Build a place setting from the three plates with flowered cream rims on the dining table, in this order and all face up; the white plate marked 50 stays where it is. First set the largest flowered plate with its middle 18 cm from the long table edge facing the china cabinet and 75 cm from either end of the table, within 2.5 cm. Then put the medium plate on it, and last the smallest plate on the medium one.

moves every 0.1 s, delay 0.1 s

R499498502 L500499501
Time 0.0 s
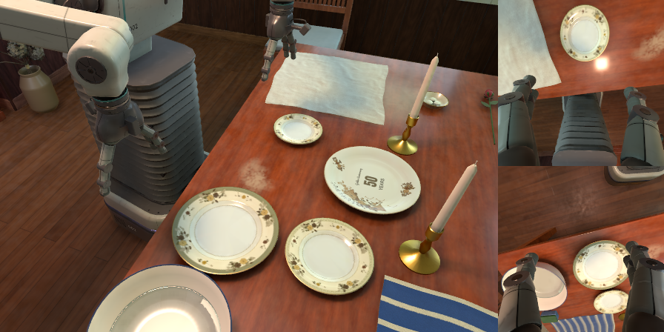C545 R443628379500600500553500585126t500425646i512574647m488574647e352553409 L522628483500600500447500415126t500575645i512426647m488426647e532580576

R499498501
R498498499
R495498496500501499500 L499498502
R492498493
R489498489500501498500
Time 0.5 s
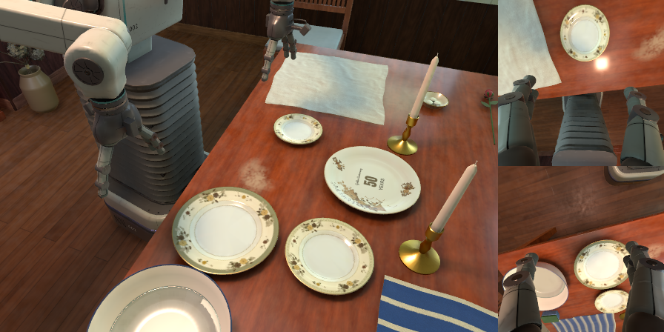C545 R442628377501600500553499584126t500425646i512574647m488574647e350554409 L522628483500600500447500415126t500575645i512426647m488426647e532580576

R487499486500501498500
R485501484500501497500
R483503483501501497500
R483505484501500497500
R483508484502500497500e491521499
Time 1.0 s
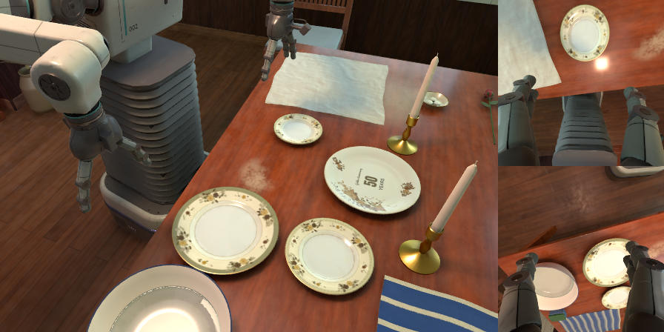C545 R434631367507600502554494584126t500425646i512574647m488574647e343563409 L522628483500600500447500415126t500575645i512426647m488426647e532580576

R485511485502499497500e494526497
R488515487502498497500e496532496
R492518490503497497500e498535496
R497521493504495497500e502540495
R503522496503493497500e506545494
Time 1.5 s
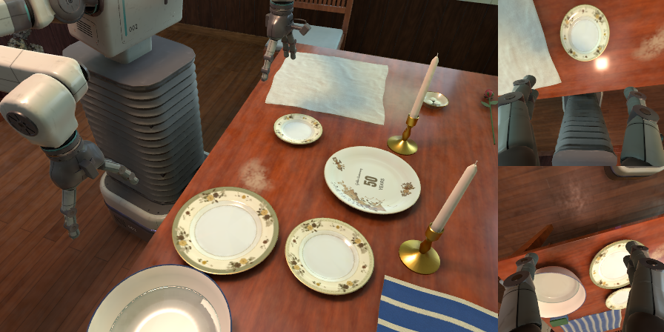C545 R431641361512599509549486586126t500425646i512574647m488574647e341577408 L522628483500600500447500415126t500575645i512426647m488426647e532580576

R510522500503492497500e512544493 Le499500497
R517522503503490497500e518542493
R526521505502488497500e527541491
R532519508501486498500e532536491
R536514510500486499500e535529492
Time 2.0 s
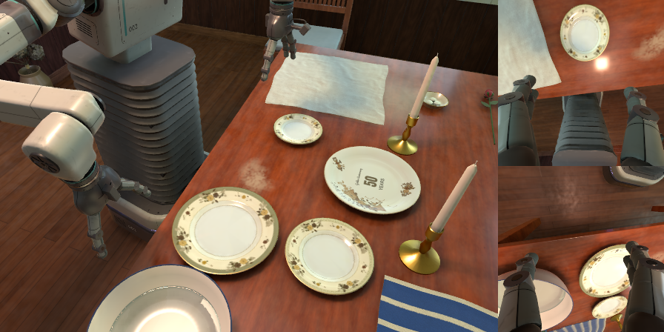C545 R441651362514598516532480593126t500425646i512574647m488574647e350596405 L522628483500600500447500415126t500575645i512426647m488426647e532580576

R539509512500485500500e539523492
R541505513499484500500e542518492
R542500512497483500500e542512493
R542496513496484500500e542508495
R541491513495485501500e542503496
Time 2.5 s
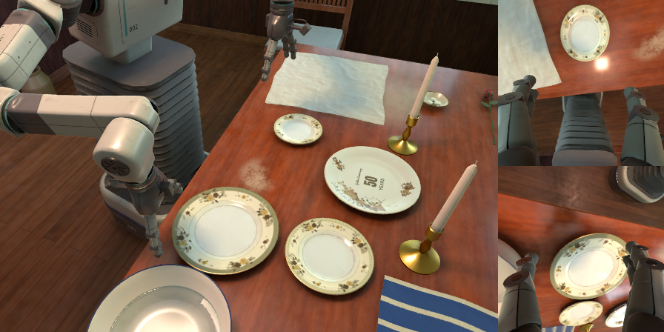C545 R465654369508598516501484599126t500425646i512574647m488574647e370603401 L522628483500600500447500415126t500575645i512426647m488426647e532580576

R539488513494485501500e541499497
R534487511494486502500e538496498
R532485510494487502500e534494500
R528484509494489502500e532494501
R524484508494490501500e528492501
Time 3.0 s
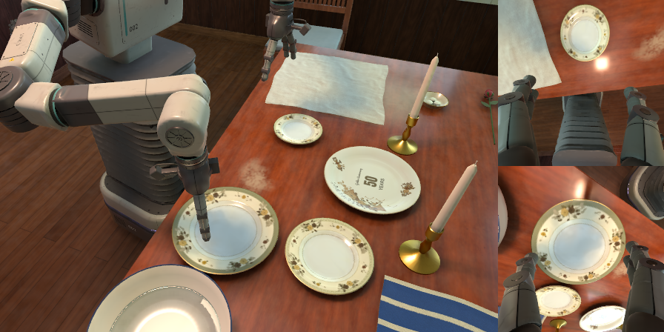C545 R480648373502600508480493598126t500425646i512574647m488574647e388601400 L522628483500600500447500415126t500575645i512426647m488426647e532580576

R520484507494491501500e524492501
R515486505495493501500e520493501
R511489505496495501500e517494501
R507492503
R503495503499499500500
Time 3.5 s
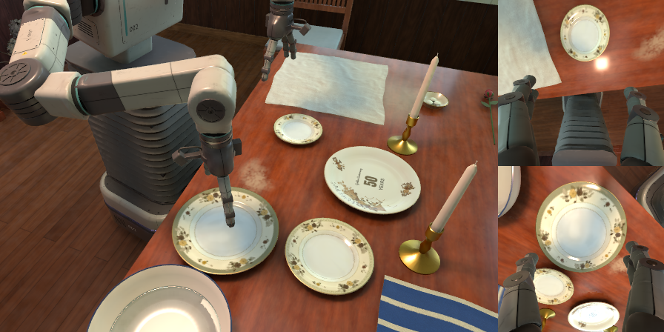C545 R488642375500600500469500595126t500425646i512574647m488574647e395597400 L522628483500600500447500415126t500575645i512426647m488426647e532580576

R501497502
hold
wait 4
R499497502
R499497503
hold
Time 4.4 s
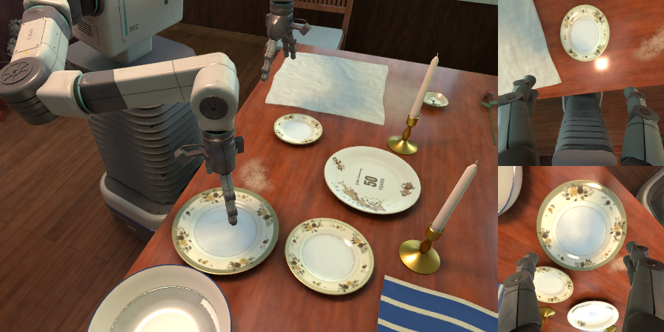C545 R488642375500600500469500595126t500425646i512574647m488574647e395597400 L522628483500600500447500415126t500575645i512426647m488426647e532580576

R499498502
hold
Lt500499500i500501500m500501500
L501502500t500494500i500506500m500506500
L504508498t500488500i500512500m500512500
L510519494t500488500i500512500m500512500
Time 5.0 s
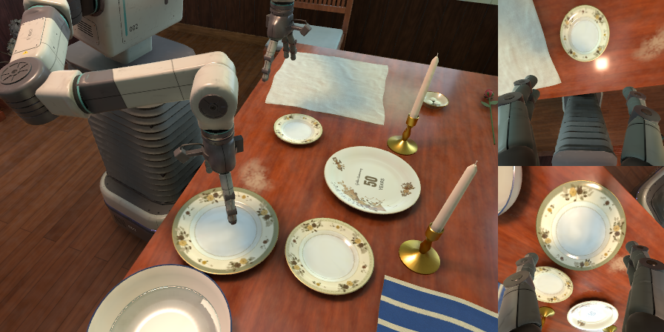C545 R488642375500600500469500595126t500425646i512574647m488574647e395597400 L523629482500600500447500415120t500569646i512432647m488432647e532581576

L516530489t500490500i500510500m500510500
L521540485t500499501i500501501m500501501
L524545483t500489502i500509502m500509502
L523546483t500502499i500502499m500502499
L522542485t500500499
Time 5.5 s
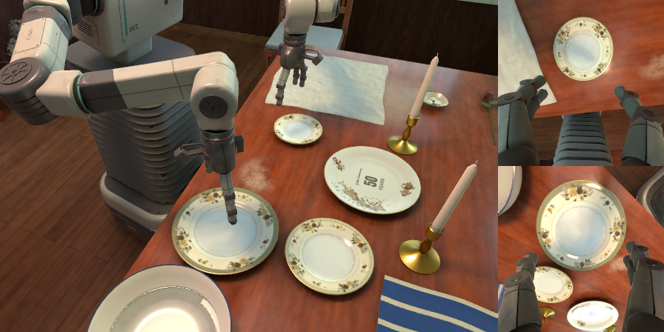C545 R488642375500600500469500595126t500425646i512574647m488574647e395597400 L534650474499600501447500415095t500557647i512444648m488444648e530589568

L518533488t500499499i500500499m500500499
L512522492t500483501i500510501m500510501
L505511497t500500499i500499500m500499500
L502503500t500504499
hold
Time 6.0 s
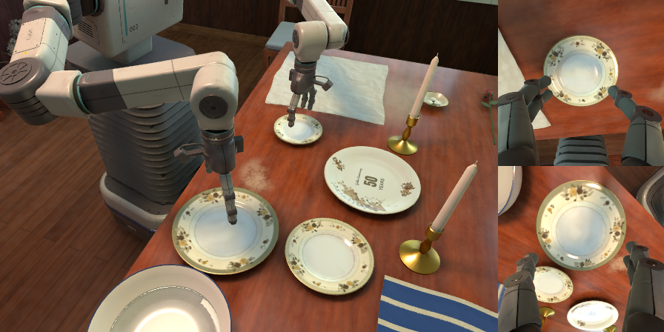C545 R488642375500600500469500595126t500425646i512574647m488574647e395597400 L540661470500600500447500415093t500555646i512445647m488445647e528594564

hold
hold
Li500499500m500499500
hold
L499496503
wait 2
